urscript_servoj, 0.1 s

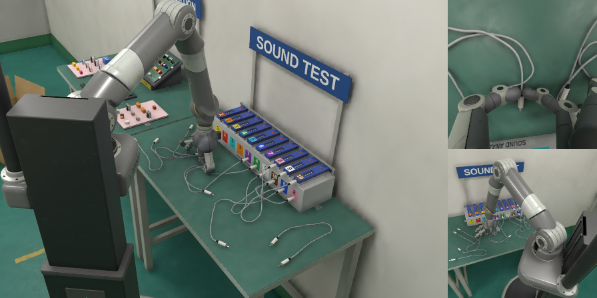R joints 32 58 3 104 -8 19 -59, 508 -248 804, 3 1 -100, 90 44 3, 1, tips 0 -15 158, 30 124 158, 0 10 161, -30 123 158. Torso joints 888. Base. Camera -973 -443 1912, 82 7 -57, 9 -100 1
servoj([0.5622, 1.0193, 0.0508, 1.8164, -0.1394, 0.3318, -1.0265])
rq_move(253)
set_thumb([0.000, -0.015, 0.158])
set_index([0.030, 0.124, 0.158])
set_middle([0.000, 0.010, 0.161])
set_ring([-0.030, 0.123, 0.158])
set_torso([0.888])
set_base([0.000, 0.000, 0.0000])

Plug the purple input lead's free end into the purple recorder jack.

servoj([0.5632, 1.0170, 0.0516, 1.8175, -0.1398, 0.3334, -1.0273])
rq_move(255)
set_thumb([0.000, -0.012, 0.157])
set_index([0.030, 0.116, 0.164])
set_middle([0.000, 0.004, 0.157])
set_ring([-0.030, 0.115, 0.164])
set_base([0.000, 0.000, -0.0005])
